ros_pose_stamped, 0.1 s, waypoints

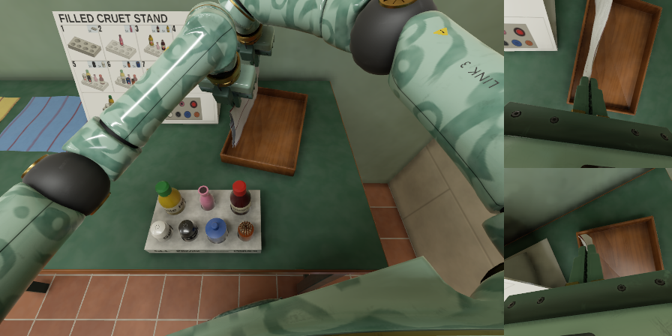R 734 -183 968, 44 -25 -86, -48 -88 1, 2. L 579 -92 970, 37 -21 -91, -48 -88 0, 2. Base. Head -15 56. Camera 149 -18 1326, 54 -14 -83, -26 -97 0
right_pose: {position: {x: 0.7342, y: -0.1833, z: 0.9685}, orientation: {x: 0.936, y: -0.237, z: 0.251, w: 0.068}}
right_gripper: {position: 0.0018}
left_pose: {position: {x: 0.5785, y: -0.0922, z: 0.9696}, orientation: {x: 0.945, y: -0.243, z: 0.209, w: 0.056}}
left_gripper: {position: 0.0018}
base: {forward: 0.0000, left: 0.0000, turn_left: 0.000}
head: {pan: -0.262, tilt: 0.977}

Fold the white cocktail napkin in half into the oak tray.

right_pose: {position: {x: 0.7345, y: -0.1834, z: 0.9499}, orientation: {x: 0.937, y: -0.233, z: 0.251, w: 0.069}}
right_gripper: {position: 0.0000}
left_pose: {position: {x: 0.5778, y: -0.0924, z: 0.9510}, orientation: {x: 0.947, y: -0.238, z: 0.208, w: 0.054}}
left_gripper: {position: 0.0003}
base: {forward: 0.0001, left: -0.0001, turn_left: 0.000}
head: {pan: -0.256, tilt: 0.976}
